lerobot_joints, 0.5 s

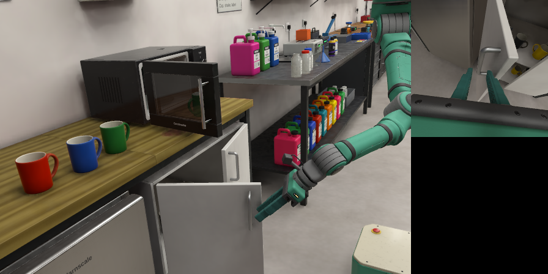R joints -112 55 69 56 -88 -55 58, 302 762 757, 69 22 -69, 30 -95 0, 36. Camera -123 1674 1380, 52 -78 -33, -84 -53 -8
{"j1.pos": -112.0, "j2.pos": 55.0, "j3.pos": 69.1, "j4.pos": 55.7, "j5.pos": -87.9, "j6.pos": -54.7, "j7.pos": 57.7, "grip.pos": 28}

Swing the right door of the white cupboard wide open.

{"j1.pos": -129.1, "j2.pos": 50.0, "j3.pos": 79.1, "j4.pos": 87.3, "j5.pos": -68.7, "j6.pos": -55.2, "j7.pos": 27.1, "grip.pos": 28}
